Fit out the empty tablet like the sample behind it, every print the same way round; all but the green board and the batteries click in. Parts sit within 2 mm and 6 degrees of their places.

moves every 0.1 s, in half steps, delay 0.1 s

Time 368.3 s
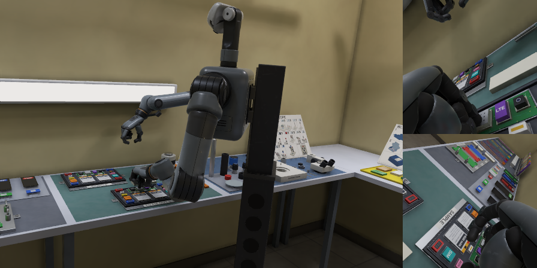C512 R424607650500600500424500435016t517524607i526569609m506544574r487540567e523544698 L444642604471592528567540437000t523456581i524451624m506456575r487460567e495593490

L466478479498488499500
L457498470500486500500e491494495
L474510481500492500500
L491520495
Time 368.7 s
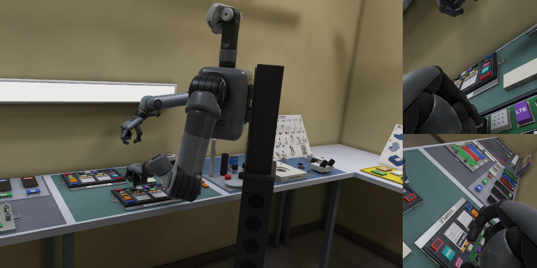C512 R424607650500600500424500435016t517524607i526569609m506544574r487540567e523544698 L437640600470592525571539442000t523456580i523453624m506456575r487460567e494593489

L500532500
L500534500
L502534496
L502522496
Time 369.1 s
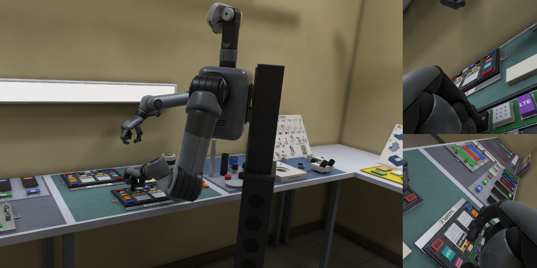C512 R424607650499600500424499435016t517524607i526569609m506544574r487540567e523544698 L437642600469591526571541443000t523456580i523453624m506456575r487460567e495593489

L500492500
L489474499496496498500
L465476493497492501500e481496501
L449494484499488502500e479498505
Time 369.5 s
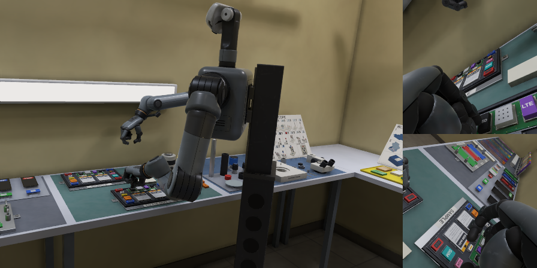C512 R423608650500600500424500435016t517524607i526569609m506544574r487540567e523544698 L435640599469592524573539443000t523456580i524453624m506456575r487460567e493593489

L442506480500486500500e484500509
L451508485500488500500e490502510
L472510494500492500500
L494512499
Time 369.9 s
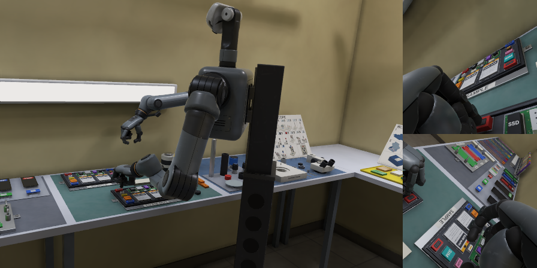C512 R423607650500600500424500435016t517524607i526569609m506544574r487540567e523544698 L424641596467592521577539450000t523456580i523453624m506456575r487460567e491593491

L503512499
L501508498
L498504499
L498504499
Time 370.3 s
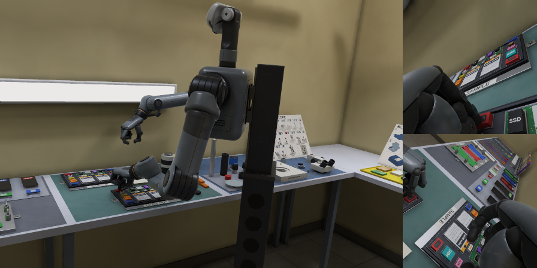C512 R424607650500600500424500435016t517524607i526569609m506544574r487540567e523544698 L424643596467592521578539451000t523456580i523453624m506456575r487460567e492593491

hold
hold
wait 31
Li500501499
hold
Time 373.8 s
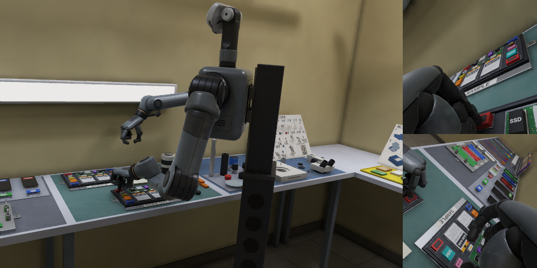C512 R424607650500600500424500435016t517524607i526569609m506544574r487540567e523544698 L424643596467592521578539451000t523456580i523453624m506456575r487460567e492593491

Li500500499
L501516498i500498501
L501532498i500498501
L502536496i500504499
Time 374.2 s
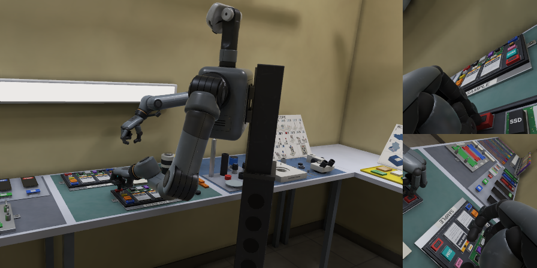C512 R424607650500600500424500435016t517524607i526569609m506544574r487540567e523544698 L424643596466592522577540451000t523456580i523453623m506456575r487460567e492594492

L500534496i500502499
L499512497i500504498
L499482497495500497500i500505498
L511476483i500504498e499490477
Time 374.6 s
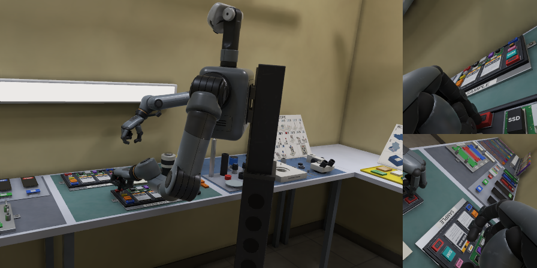C512 R424607650500600500424500435016t517524607i526569609m506544574r487540567e523544698 L424643595467592522578540451000t523456580i524452624m506456575r487460567e492593491

L529486463498498499500i500503499e518484462
L531504462500498500500i500498501e525488470
L514510482
L501526498i500497501
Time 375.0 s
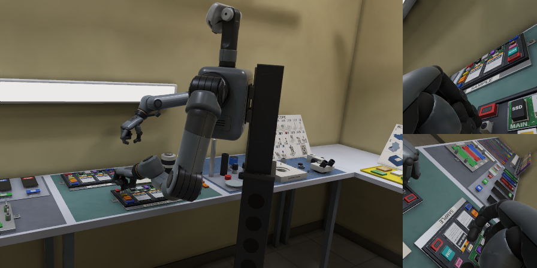C512 R424607650500600500424500435016t517524607i526569609m506544574r487540567e523544698 L429641589467592521578539451000t523456580i523455623m506456575r487460567e496591485

L496540503
L501536498i500497501
hold
L501512498i500495502
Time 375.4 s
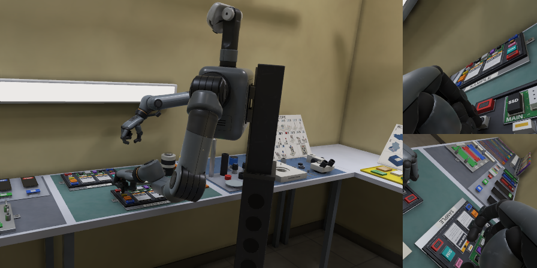C512 R424607649499600500424499435016t517524607i526569609m506544574r487540567e523544698 L429643590465591522577541452000t523456580i523454623m506456575r487460567e497592486

L498482499i500495502
L507476488496498498500i500496502
L523488465i500502499e519484469
L524506463500496500500e521486473
